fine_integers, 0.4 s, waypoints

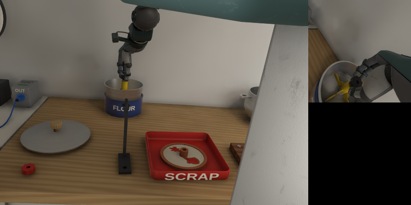R 631 41 133, 0 2 -100, 100 2 0, 22, tips 15 27 124, 24 64 125, 6 65 125. Camera -205 274 384, 86 -36 -37, -36 -93 9
63076,4124,13266,-21902,-22395,-222,2209,1531,2738,12402,2438,6426,12538,579,6469,12462

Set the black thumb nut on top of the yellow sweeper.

62995,3961,13046,-24251,-16730,-3900,720,1678,3917,12107,2316,5773,12359,569,6136,12360
